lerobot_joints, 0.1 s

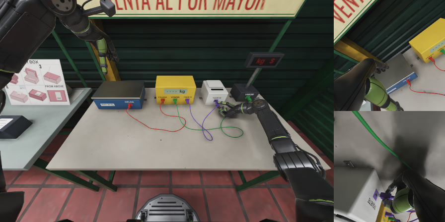R joints 43 39 -21 53 89 -66 118, 653 -344 843, 70 71 -2, -7 4 -100, 2, tips 15 33 124, 16 57 125, 7 44 65, -10 42 59, -21 41 53. L joints 103 43 -66 91 73 -97 43, 545 221 1159, 0 0 -100, -100 0 0, 96, tips 15 12 123, 21 -106 124, 4 -106 125, -13 -107 122, -28 -104 102. Torso joints 372. Base. Camera 104 -1 1343, 70 0 -71, 0 -100 0
{"right_j1.pos": 42.8, "right_j2.pos": 39.4, "right_j3.pos": -21.1, "right_j4.pos": 53.1, "right_j5.pos": 89.5, "right_j6.pos": -66.3, "right_j7.pos": 117.9, "right_grip.pos": 3, "right_thumb_x.pos": 14.8, "right_thumb_y.pos": 33.0, "right_thumb_z.pos": 124.4, "right_index_x.pos": 16.5, "right_index_y.pos": 57.0, "right_index_z.pos": 125.4, "right_middle_x.pos": 6.6, "right_middle_y.pos": 43.9, "right_middle_z.pos": 65.4, "right_ring_x.pos": -9.6, "right_ring_y.pos": 41.8, "right_ring_z.pos": 58.6, "right_little_x.pos": -21.1, "right_little_y.pos": 40.6, "right_little_z.pos": 53.1, "left_j1.pos": 103.3, "left_j2.pos": 42.9, "left_j3.pos": -65.9, "left_j4.pos": 90.7, "left_j5.pos": 72.8, "left_j6.pos": -97.3, "left_j7.pos": 43.1, "left_grip.pos": 100, "left_thumb_x.pos": 15.1, "left_thumb_y.pos": 12.0, "left_thumb_z.pos": 123.1, "left_index_x.pos": 21.1, "left_index_y.pos": -105.6, "left_index_z.pos": 124.2, "left_middle_x.pos": 4.0, "left_middle_y.pos": -106.2, "left_middle_z.pos": 125.3, "left_ring_x.pos": -12.5, "left_ring_y.pos": -106.9, "left_ring_z.pos": 121.5, "left_little_x.pos": -28.1, "left_little_y.pos": -104.4, "left_little_z.pos": 102.2, "t1.pos": 372.0, "forward.pos": 0.0, "left.pos": 0.0, "turn_left.pos": 0.0}

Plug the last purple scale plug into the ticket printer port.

{"right_j1.pos": 45.7, "right_j2.pos": 38.1, "right_j3.pos": -21.8, "right_j4.pos": 48.9, "right_j5.pos": 89.4, "right_j6.pos": -68.0, "right_j7.pos": 117.4, "right_grip.pos": 0, "right_thumb_x.pos": 15.5, "right_thumb_y.pos": 38.0, "right_thumb_z.pos": 123.0, "right_index_x.pos": 17.0, "right_index_y.pos": 51.4, "right_index_z.pos": 123.7, "right_middle_x.pos": 6.5, "right_middle_y.pos": 43.9, "right_middle_z.pos": 65.6, "right_ring_x.pos": -9.7, "right_ring_y.pos": 41.9, "right_ring_z.pos": 58.1, "right_little_x.pos": -20.7, "right_little_y.pos": 40.6, "right_little_z.pos": 53.2, "left_j1.pos": 103.3, "left_j2.pos": 42.9, "left_j3.pos": -65.9, "left_j4.pos": 90.7, "left_j5.pos": 72.8, "left_j6.pos": -97.3, "left_j7.pos": 43.1, "left_grip.pos": 100, "left_thumb_x.pos": 15.1, "left_thumb_y.pos": 12.0, "left_thumb_z.pos": 123.1, "left_index_x.pos": 21.1, "left_index_y.pos": -105.6, "left_index_z.pos": 124.2, "left_middle_x.pos": 4.0, "left_middle_y.pos": -106.2, "left_middle_z.pos": 125.3, "left_ring_x.pos": -12.5, "left_ring_y.pos": -106.9, "left_ring_z.pos": 121.5, "left_little_x.pos": -28.1, "left_little_y.pos": -104.4, "left_little_z.pos": 102.2, "t1.pos": 372.0, "forward.pos": -0.1, "left.pos": 0.0, "turn_left.pos": 0.0}
